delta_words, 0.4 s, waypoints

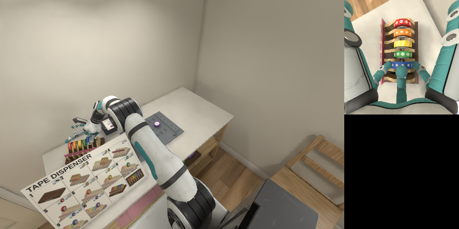R -544 723 550, -53 80 -30, 45 56 69, 99, tips 0 -119 127, 112 -37 129, 19 28 148, 12 -17 93, -31 -9 147. Base. Camera 1599, 0 68 74, 100 0 0

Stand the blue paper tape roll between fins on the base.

R right 3 down 14 away 1 tipleft 1 close 15t500501500i500500499m494494498r500500500l508504497
